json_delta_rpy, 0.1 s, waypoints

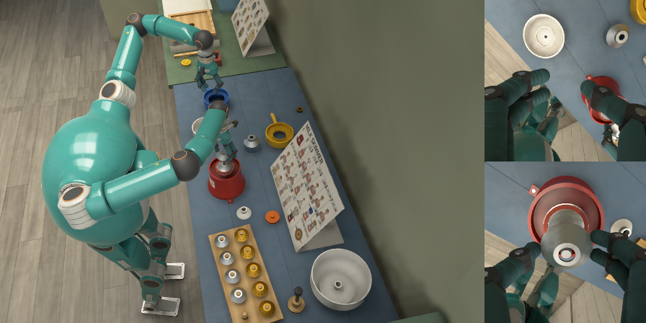R 394 176 205, -1 0 -100, 76 -65 0, 53, tips 0 -35 146, 12 35 147, -12 35 147. L 332 422 324, 0 1 -100, 91 -42 0, 33, tips 0 25 145, 12 -25 146, -12 -24 146. Base. Camera 568 -881 1470, -6 63 -78, 100 5 -4

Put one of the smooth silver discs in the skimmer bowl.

{"right": {"position": {"x": 0.3, "y": 0.0, "z": -19.8}, "grip": 0.40, "thumb": {"thumb_x": 0.0, "thumb_y": 1.1, "thumb_z": -0.2}, "index": {"index_x": 0.0, "index_y": -0.6, "index_z": -0.1}, "middle": {"middle_x": 0.0, "middle_y": -0.9, "middle_z": -0.1}}, "left": {"position": {"x": 0.7, "y": 0.3, "z": 0.1}, "thumb": {"thumb_x": 0.0, "thumb_y": -0.3, "thumb_z": 0.1}, "index": {"index_x": 0.0, "index_y": 1.0, "index_z": -0.5}, "middle": {"middle_x": 0.0, "middle_y": 0.9, "middle_z": -0.4}}}
